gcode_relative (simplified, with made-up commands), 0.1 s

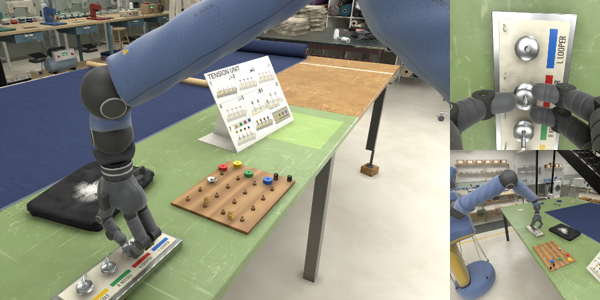R 768 -495 897, 0 0 -100, -98 21 0, 15, tips 0 -21 159, 15 17 160, -15 17 160. Base. Camera 358 16 1422, 31 -85 -43, -94 -35 0

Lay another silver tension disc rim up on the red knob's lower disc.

G91 G1 X-0.1 Y0.0 Z-2.1 A0.0 B0.0 C0.0 S11.5
